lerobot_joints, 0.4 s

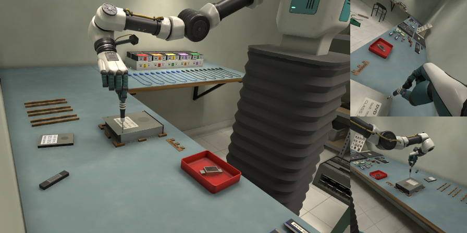R joints 52 18 43 56 -95 -84, 581 -268 961, 1 15 -99, 23 96 14, 2, tips 22 37 124, 18 63 126, 6 45 63, -10 43 56, -21 38 54. Torso joints 456. Base. Camera 968 363 1226, -65 -65 -40, -73 67 9
{"j1.pos": 52.2, "j2.pos": 17.6, "j3.pos": 43.3, "j4.pos": 56.2, "j5.pos": -95.3, "j6.pos": -83.9, "grip.pos": 2, "thumb_x.pos": 21.5, "thumb_y.pos": 36.9, "thumb_z.pos": 124.0, "index_x.pos": 18.1, "index_y.pos": 63.0, "index_z.pos": 125.9, "middle_x.pos": 6.5, "middle_y.pos": 45.1, "middle_z.pos": 62.5, "ring_x.pos": -9.8, "ring_y.pos": 43.0, "ring_z.pos": 55.8, "little_x.pos": -20.8, "little_y.pos": 38.4, "little_z.pos": 54.3, "t1.pos": 456.4, "forward.pos": 0.0, "left.pos": 0.0, "turn_left.pos": 0.0}

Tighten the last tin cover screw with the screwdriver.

{"j1.pos": 36.5, "j2.pos": 19.7, "j3.pos": 69.5, "j4.pos": 56.6, "j5.pos": -85.3, "j6.pos": -58.2, "grip.pos": 0, "thumb_x.pos": 22.2, "thumb_y.pos": 58.3, "thumb_z.pos": 115.2, "index_x.pos": 20.1, "index_y.pos": 39.5, "index_z.pos": 116.6, "middle_x.pos": 6.5, "middle_y.pos": 44.4, "middle_z.pos": 63.3, "ring_x.pos": -10.0, "ring_y.pos": 43.0, "ring_z.pos": 55.5, "little_x.pos": -19.9, "little_y.pos": 38.7, "little_z.pos": 54.3, "t1.pos": 456.4, "forward.pos": 0.0, "left.pos": 0.0, "turn_left.pos": 0.0}
